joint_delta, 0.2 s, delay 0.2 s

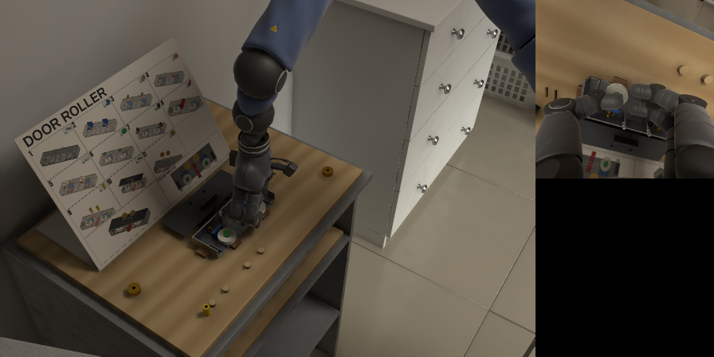R joints 3 120 -37 122 -47 9 82, 405 -698 34, 0 -1 -100, 84 54 -1, 8, tips 0 -14 151, 15 17 160, -15 17 160. Torso joints 626. Base. Camera 956 56 1023, -44 -57 -69, -79 61 0

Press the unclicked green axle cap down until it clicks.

R500498489499518500497516t500484519i500500500m500500500 T498 B500500500
